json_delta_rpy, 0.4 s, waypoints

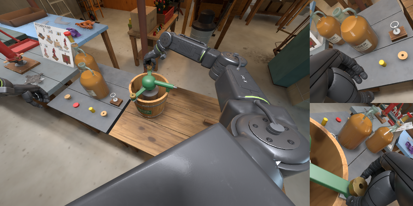R 628 -243 270, 1 2 -100, 64 77 2, 19, tips 15 17 105, 12 60 105, 5 37 58, -9 35 52, -18 34 47. L 561 299 313, -22 8 -97, -88 42 23, 23, tips 13 -21 105, 18 -56 106, 4 -57 106, -11 -57 103, -23 -59 92. Base. Camera 119 -31 691, 50 -25 -83, -44 -90 0

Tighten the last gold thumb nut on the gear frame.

{"right": {"position": {"x": -0.1, "y": 0.0, "z": 0.1}, "grip": 0.17, "thumb": {"thumb_x": -18.4, "thumb_y": 4.3, "thumb_z": 0.1}, "index": {"index_x": 16.5, "index_y": -4.5, "index_z": 0.1}, "middle": {"middle_x": 0.0, "middle_y": 0.0, "middle_z": -0.7}, "ring": {"ring_x": 0.0, "ring_y": 0.0, "ring_z": -0.3}, "little": {"little_x": 0.4, "little_y": 0.0, "little_z": -0.4}}, "left": {"position": {"x": 0.1, "y": 0.1, "z": -0.3}, "rotation": {"roll": 0.0, "pitch": 0.1, "yaw": 0.0}, "thumb": {"thumb_x": 0.0, "thumb_y": -0.1, "thumb_z": 0.0}, "middle": {"middle_x": -0.6, "middle_y": 0.2, "middle_z": -0.1}, "ring": {"ring_x": -0.1, "ring_y": -0.6, "ring_z": 0.1}, "little": {"little_x": -0.2, "little_y": 0.2, "little_z": 0.0}}, "base": {"forward": 0.0, "left": -0.1, "turn_left": 0.0}}
